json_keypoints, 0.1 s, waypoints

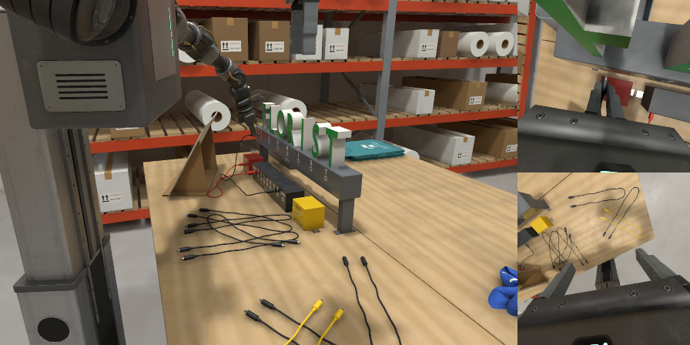R 380 -76 534, 0 0 -100, 0 -100 0, 110. L 331 884 177, 28 32 -90, 26 -93 -25, 10. Base. Camera 270 -728 530, 5 95 -32, 100 -5 -1
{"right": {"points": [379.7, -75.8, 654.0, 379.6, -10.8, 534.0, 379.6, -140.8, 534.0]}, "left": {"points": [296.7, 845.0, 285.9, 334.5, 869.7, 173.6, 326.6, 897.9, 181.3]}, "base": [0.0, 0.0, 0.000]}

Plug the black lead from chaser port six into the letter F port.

{"right": {"points": [379.5, -76.3, 654.6, 379.5, -11.4, 534.6, 379.5, -141.4, 534.6]}, "left": {"points": [305.0, 847.2, 271.4, 341.9, 875.9, 160.4, 336.9, 894.6, 165.4]}, "base": [0.1, 0.0, -0.001]}
